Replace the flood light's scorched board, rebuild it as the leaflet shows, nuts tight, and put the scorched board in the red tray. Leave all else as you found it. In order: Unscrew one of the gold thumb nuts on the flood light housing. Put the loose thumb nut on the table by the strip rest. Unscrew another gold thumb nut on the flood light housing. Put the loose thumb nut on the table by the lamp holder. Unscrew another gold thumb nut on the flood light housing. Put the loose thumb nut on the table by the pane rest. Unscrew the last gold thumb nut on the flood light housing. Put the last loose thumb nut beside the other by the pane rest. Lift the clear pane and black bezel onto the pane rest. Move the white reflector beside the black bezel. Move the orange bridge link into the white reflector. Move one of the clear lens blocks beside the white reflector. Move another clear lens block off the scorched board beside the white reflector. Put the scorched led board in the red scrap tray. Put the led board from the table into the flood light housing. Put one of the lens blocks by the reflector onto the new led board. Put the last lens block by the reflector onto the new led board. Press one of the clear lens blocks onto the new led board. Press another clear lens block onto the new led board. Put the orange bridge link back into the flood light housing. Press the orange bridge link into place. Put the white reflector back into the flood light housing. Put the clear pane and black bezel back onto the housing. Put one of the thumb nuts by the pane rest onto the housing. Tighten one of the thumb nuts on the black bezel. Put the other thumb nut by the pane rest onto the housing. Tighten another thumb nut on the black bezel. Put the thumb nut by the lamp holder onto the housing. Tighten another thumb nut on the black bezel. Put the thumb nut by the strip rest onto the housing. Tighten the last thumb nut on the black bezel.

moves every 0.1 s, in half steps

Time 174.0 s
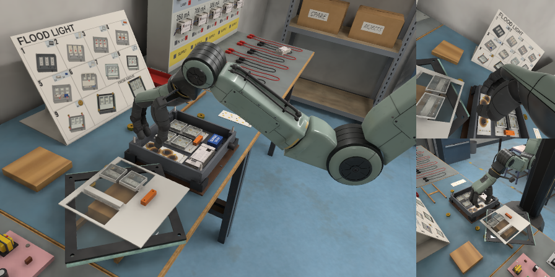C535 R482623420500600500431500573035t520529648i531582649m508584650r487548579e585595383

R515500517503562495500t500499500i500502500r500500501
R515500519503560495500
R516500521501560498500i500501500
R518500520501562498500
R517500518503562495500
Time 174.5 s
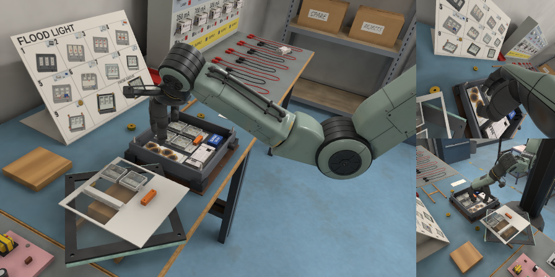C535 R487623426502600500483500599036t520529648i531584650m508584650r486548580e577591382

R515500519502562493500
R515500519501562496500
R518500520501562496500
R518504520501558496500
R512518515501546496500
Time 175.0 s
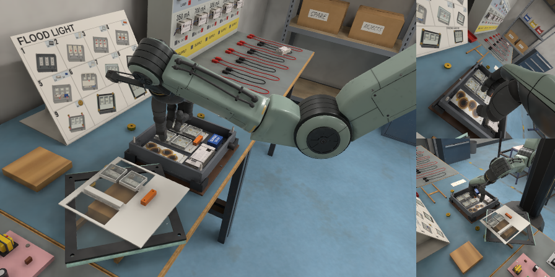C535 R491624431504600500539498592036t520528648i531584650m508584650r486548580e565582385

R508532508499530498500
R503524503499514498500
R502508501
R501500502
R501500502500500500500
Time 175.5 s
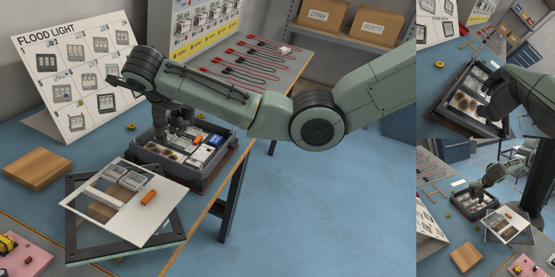C535 R492628432505600499548498588036t520528648i531584650m508584650r486548580e562579386

hold
Rt500491500i497491500m497492500
Ri497492501m497491500
Ri498492500
hold
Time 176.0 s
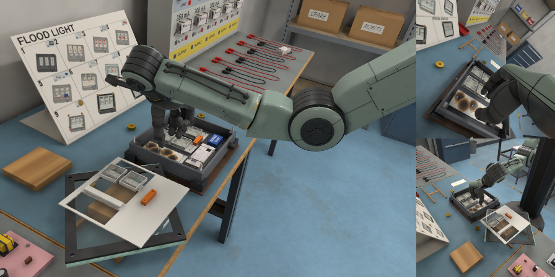C535 R492628432505600499548498588036t520520648i528575650m505576650r486548580e562579386

R499500498m500499500
hold
hold
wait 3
R501520502
R501540502
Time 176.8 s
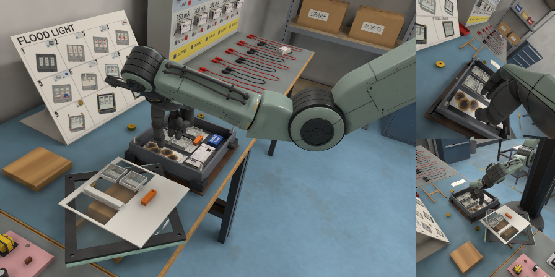C535 R492630432505600499548498588036t520520648i528574650m505575650r486548580e562579386

R501544502
R498536501
R500528500
R500520500
R502512499
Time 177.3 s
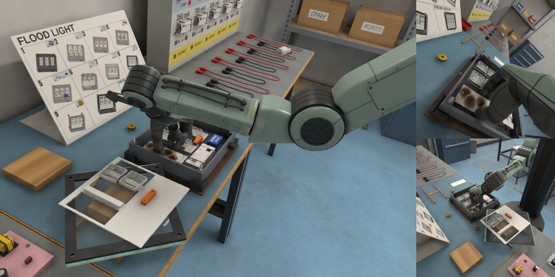C535 R492638432505600500548498588034t520521648i528574650m505574650r486548580e562579386

Rt500498501
Rt499497501
Rt499496501m500501501
Rt499495501
Rt500505500i503499500m503500500
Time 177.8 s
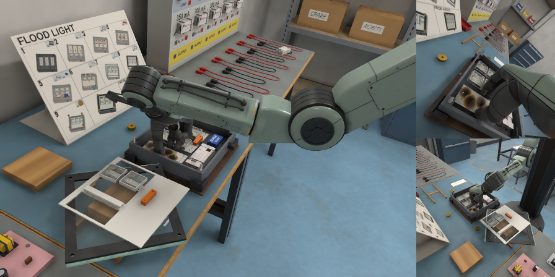C535 R492638432505600500548497588035t519520649i528574650m505574650r486548580e562579386

Rt500510499i503496500m503496500
Rt500511499i502495500
Ri501500500m501495500
Rt501509500m500500499
Rt501508499i500497499m500497499r500500499
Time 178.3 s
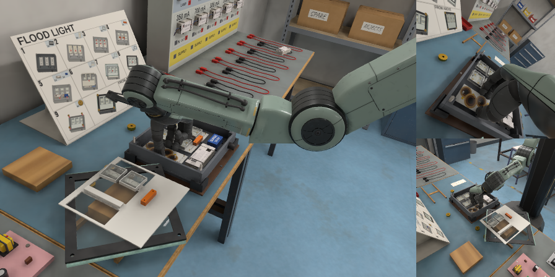C535 R492638432505600499548499588029t519524649i531572650m509573651r486548580e562579386

Rt501512498i499494499m499495498r500500497
Rt501515497i499492498m499492497r500500496
Rr500500496
Rr500500496
Rr500500497
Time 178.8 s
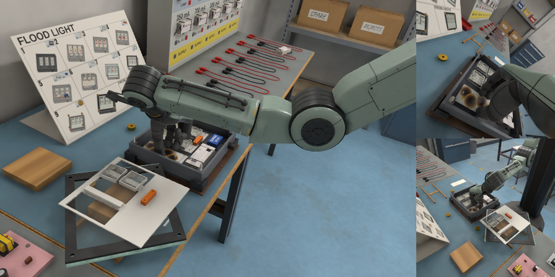C535 R492638432505600499548498588027t519524649i531568650m508573650r487548574e562579386

Rr500500497
Rr500501497
hold
Rr500501497
hold
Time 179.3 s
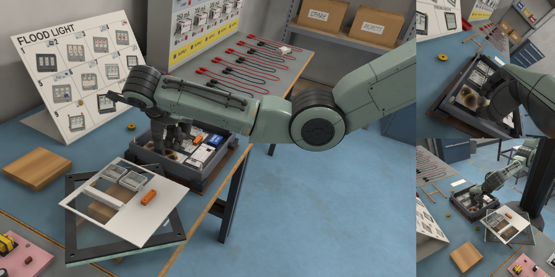C535 R492638432505600499548498588027t519524649i531568650m508573650r486550570e562579386

hold
R502504499r500501498
R502498499
R501492502
R501486502
R501482502
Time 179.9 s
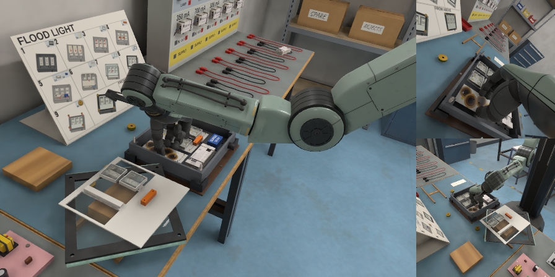C535 R491637432505600499548498588027t519524649i531568650m508573651r486551567e562579386

R500482500
R500474500
R500466500
R500466500
R500470500
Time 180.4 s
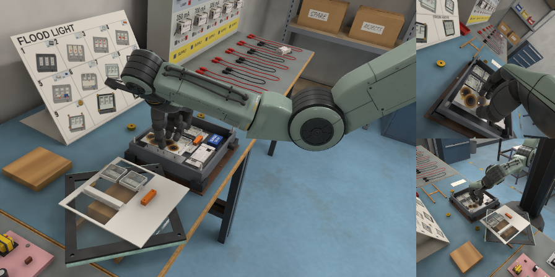C535 R492629432505600499548498588027t519525649i531568650m508573651r486551567e562579386

R500480500
hold
hold
hold
R513488517504490507500
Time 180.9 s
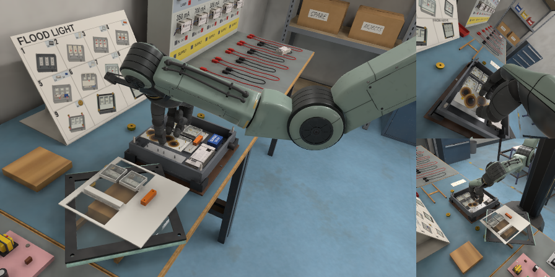C535 R491627432505600500547498588027t519525649i531568650m508573651r486551567e561578386

R525476533508480514500
R542476549510480514500
R553480567509484510500
R556488580506488507500
R555496583503490505500
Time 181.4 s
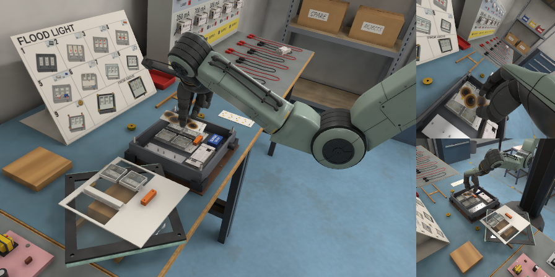C535 R504621450494600506533496594027t519525649i531568650m508573651r486551567e578590389

R557498582503494503500
R559496582503496503500
R557496582503494505500
R556498580505494503500
R556496580505496503500
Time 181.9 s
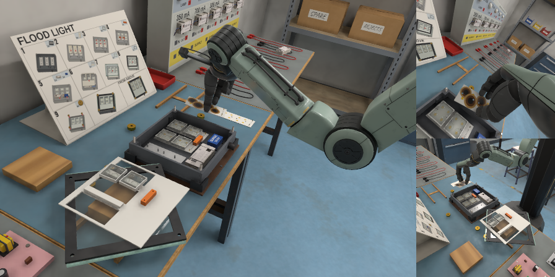C535 R518621470490599508528495596027t519525649i531568650m508573651r486551567e589595395

R557496582503496505500
R557496584503494505500
R557496582505494503500
R556496580505496503500
R556496580503496503500
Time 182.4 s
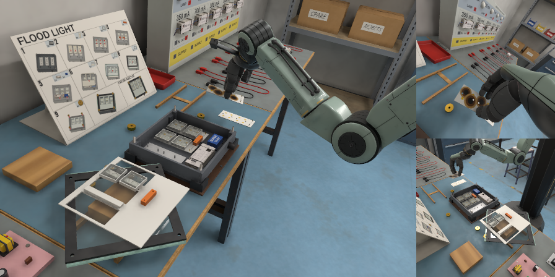C535 R535619495486599510523494597027t519525649i531568650m508573651r486551567e597596402

R549496570503496503500
R537496552503496503500
R520498530
R507500511
R501500502
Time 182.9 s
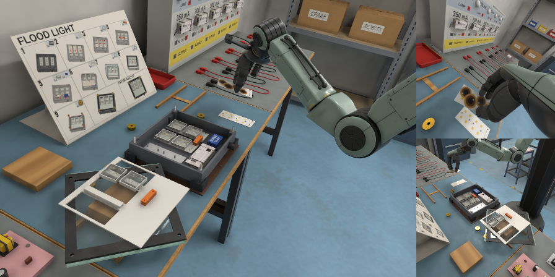C535 R542619505484598510521493598027t519525649i531568650m508573651r486551567e601595407

R500500500502500499500
hold
hold
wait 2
R497500497
hold
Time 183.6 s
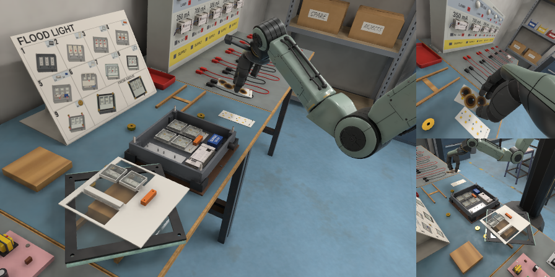C535 R541619505484598511521493598027t519525649i531568650m508573651r486551567e601596407

hold
hold
B504500501
B513500501
B524500501
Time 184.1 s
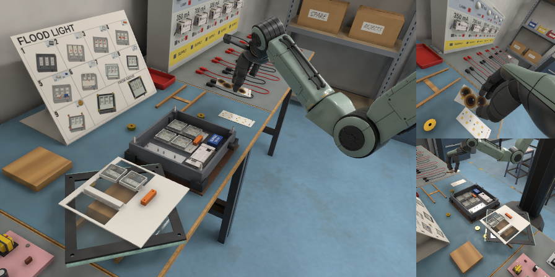C535 R540619506484598511521492598027t519525649i531568650m508573651r486551567e599596408

B535500501
B545500501
B551500501
B554500501
B554500501
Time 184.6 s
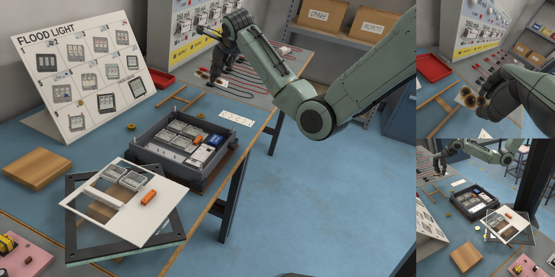C535 R519619520484598511521493598027t519525649i531568650m508573651r486551567e579596422

B551500501
B545500501
B536500501
B525500500
B513500500
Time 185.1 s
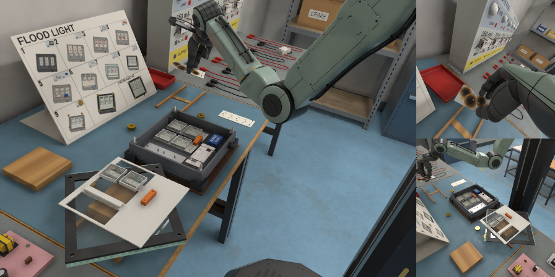C535 R500620533485598511520493598027t519525649i531568650m508573651r486551567e561595435

hold
hold
hold
hold
hold
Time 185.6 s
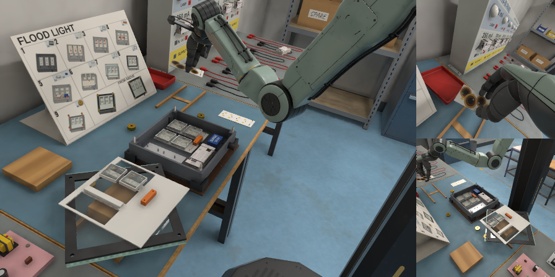C535 R500619533484598511520492598027t519525649i531568650m508573651r486551567e560596435

hold
R502498499
hold
hold
R497502503
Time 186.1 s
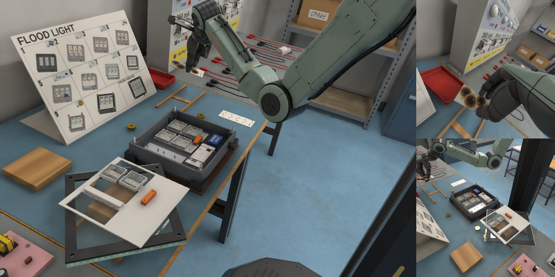C535 R500619533484598511520493598027t519525649i531568650m508573651r486551567e560596435

R477506514
R454510529
R436514542
R426518548
R424518549
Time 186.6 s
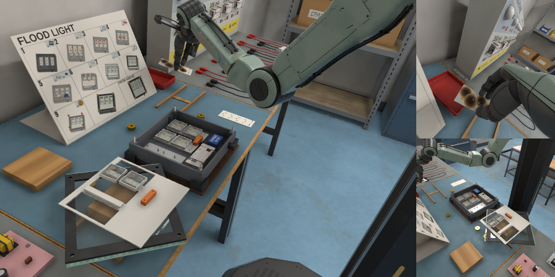C535 R489622541485598510520493598027t519525649i531568650m508573651r486551567e551589443

R428516548
R435516544
R442518538
R452526529
R470540518
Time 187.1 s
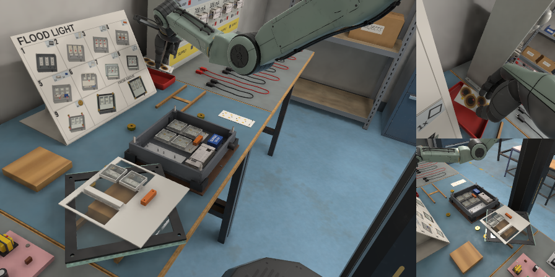C535 R470628553485598510520493598027t519525649i531568650m508573651r486551567e537574455

R486548508
R497548503
R500540500
R500530500
R500518500
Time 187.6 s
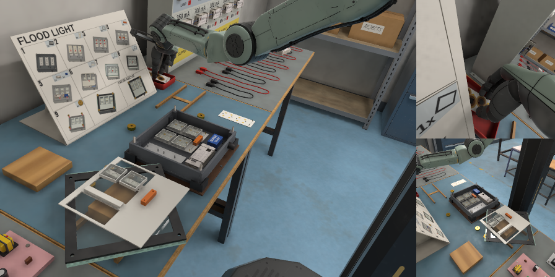C535 R468640554484598511520493598027t519525649i531568650m508573651r486551567e534570457

hold
hold
hold
hold
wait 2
R501500502
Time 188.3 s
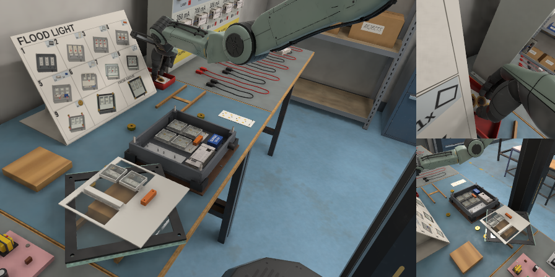C535 R469641554484598511520493598027t519525649i531568650m508573651r486551567e534570457

hold
hold
hold
Rt501491500i500503500m500499500r500501500
Rt503490500m500499500
Rt503489500m500501500
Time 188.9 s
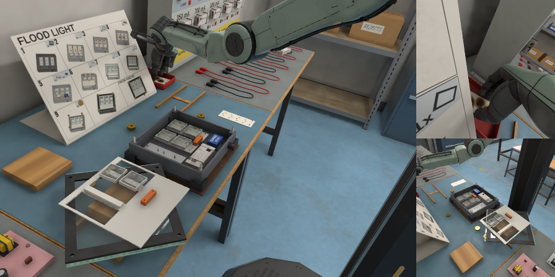C535 R469641555484598511520493598035t521517649i531571650m508572650r486551567e534569458

Rt500496500i499503500m499502500
Rt498502500
Rt498504500m499501500
Ri499500501m499501500
Rt500502500
Ri499500500m499501499
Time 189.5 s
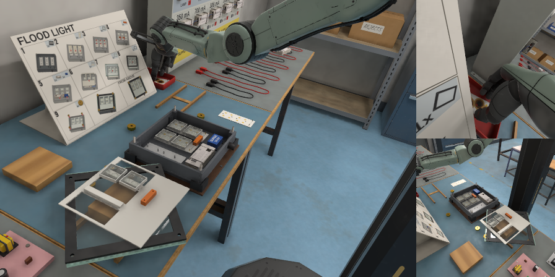C535 R469641555484598511520493598036t520519649i529573650m506574650r486551567e534569458

Ri499500500
Ri499500500
Ri499500500
R500494500t500511500i502510500m502508501r500498509
R500470500t500507500i503513500m502512501
R502442499m502509500
R512426491498502499500r500499505
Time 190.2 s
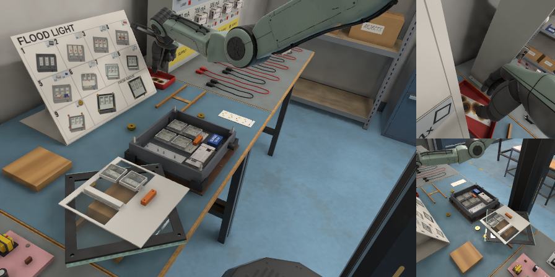C535 R469632554484598511521492598040t520526649i531585650m508586650r486549576e535571456

R522424482497506497500
R541442468495510495500
R563472450492512492500
R579494438491516488500
R582500435489516488500
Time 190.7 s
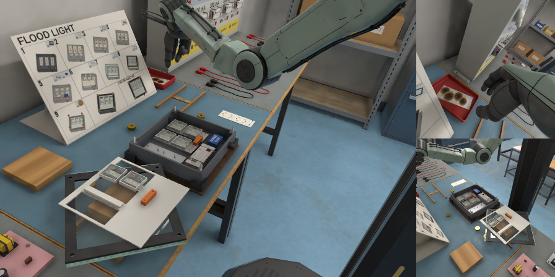C535 R485622542491599507531496595041t520526649i531586650m508586650r487548579e543582449

R581502437489516488500
R581504437489518488500
R569504447491516488500
R553502459491510490500
R533500475494506493500
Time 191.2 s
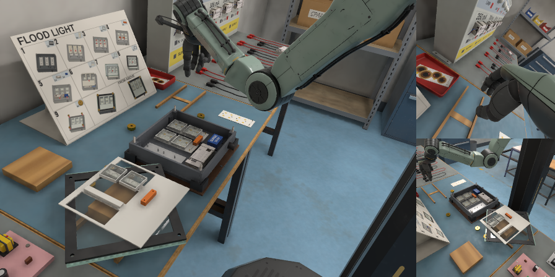C535 R503622528499600500542500591041t520526649i531586650m508586650r487548579e551591440

hold
hold
hold
hold
B499500500
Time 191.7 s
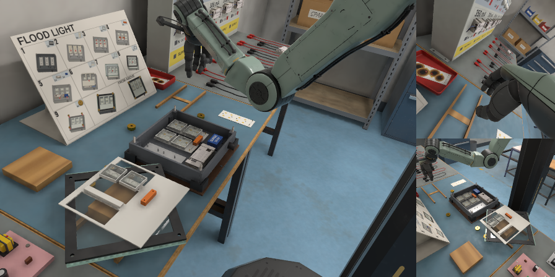C535 R503622527500600499543501590041t520526649i531586650m508586650r487548579e552591439

B492500500
B480500500
B468500499
B458500499
B451500499
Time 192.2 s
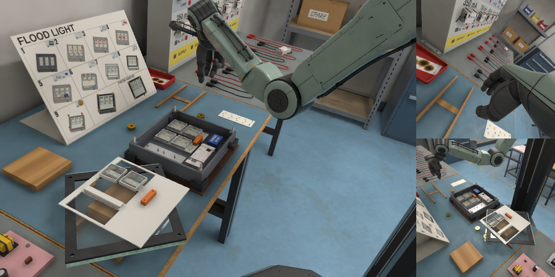C535 R516622518500600499543501590041t520526649i531586650m508586650r487548579e562591432

B447500499
B445500499
B447500499
B452500499
B460500499
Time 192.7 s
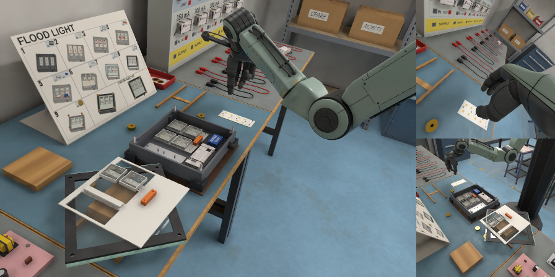C535 R540622502500600500543501590041t520526649i531586650m508586650r487548579e586591416

B470500500
B482500500
hold
hold
hold
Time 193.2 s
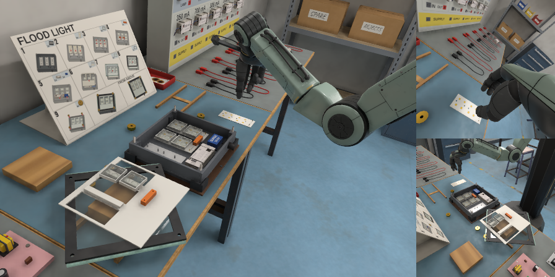C535 R545622499500600499544501590041t520526649i531586650m508586650r487548579e593591411

hold
hold
hold
hold
R498532499
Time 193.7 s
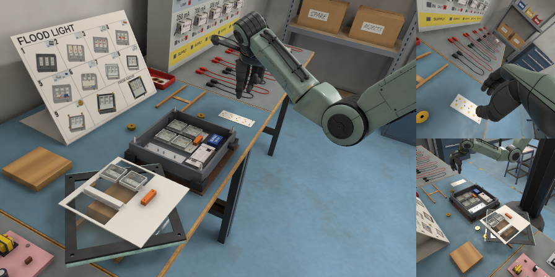C535 R545623499500600500543500590041t520526649i531586650m508586650r487548579e593591411

R499560496
R499564496
R499550498
R500528500
hold
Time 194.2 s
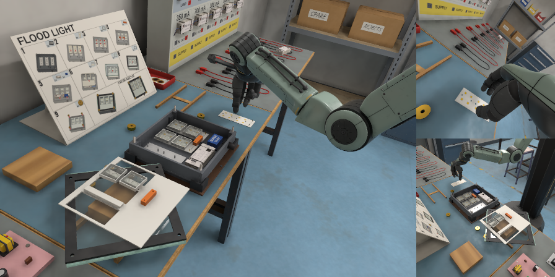C535 R545635498500600499543501590041t520526649i531586650m508586650r487548579e595593408

R500500500
hold
R500504500
R500520500
R501538498
R501540498
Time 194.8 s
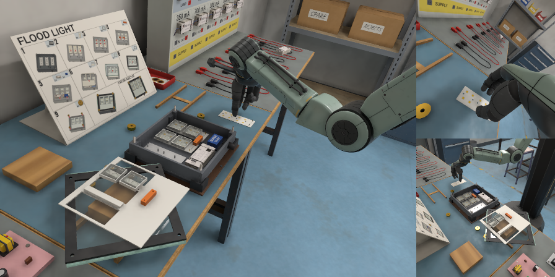C535 R545640498500600499543501590041t520526649i531586650m508586650r487548579e595593408

R499530498501500502500
R500522500
R500518500
R500510500
hold
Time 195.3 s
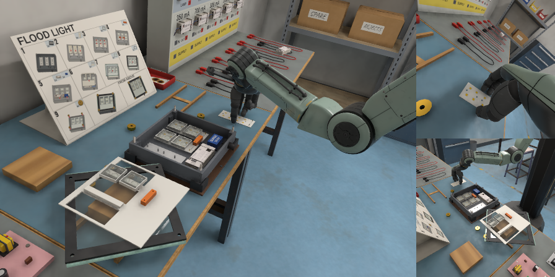C535 R545645498499600500544501590041t520526649i531586650m508586650r487548579e596593407

Rt500500499
Ri500501500
Rt500504500i500498500m500498500
Rt500504500i500495500m500495500
Rt500504500
Rt500505500i500494500m500495500
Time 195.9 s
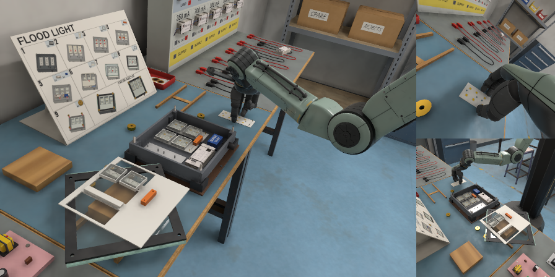C535 R545645498499600500544500590034t520529649i531583650m508582650r487548579e596593407

Ri500494500m500495500
Rt500504500i500493500m500495500
Rt500499500i500493500m500500499
Ri500493499m500500499
Ri500493499
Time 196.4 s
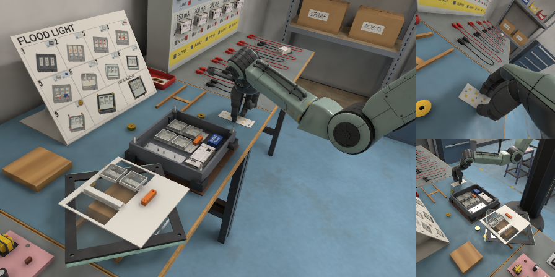C535 R545645498499600500544500590029t520530649i531575651m508580650r487548579e596593407

Rt500505499i499497499m500498500
Rt500510498i499496498m500496499r500500498
Rt501514497i498495498m500495499r500500496
hold
Rr500500496
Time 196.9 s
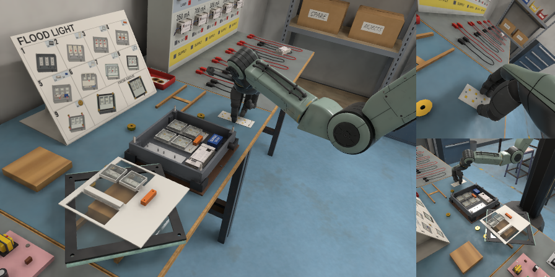C535 R545645498499600500544500590028t519530649i531575650m508579650r487548576e596593407

Rr500500497
Rr500500497
Rr500501497
hold
Rr500501497
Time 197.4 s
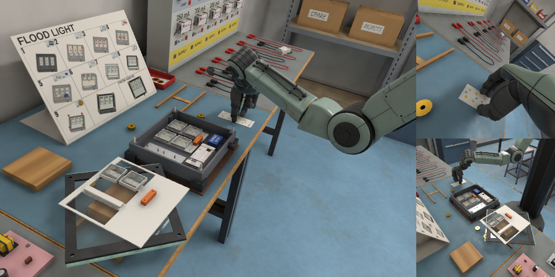C535 R545645498499600500544500590028t519530649i531575650m508579650r487549571e596593407

hold
Rr500501498
hold
R502500499r500502499
R500494500
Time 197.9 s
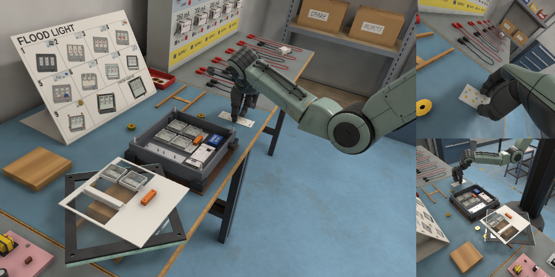C535 R545645498499600500544501590028t518531649i530575650m508579650r487551568e596593407

R498488501
R498484501
R500484500
R500482500
R500474500
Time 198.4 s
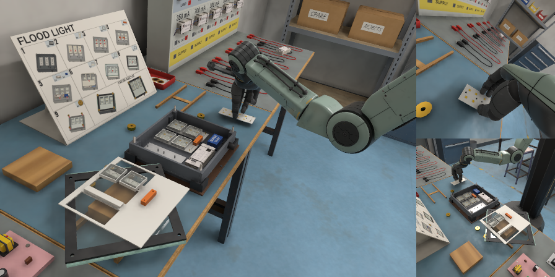C535 R545641498499600499544501590028t518531649i530575650m508580650r487552568e595593408

R500468500
R500466500
R500468500
R500480500
hold
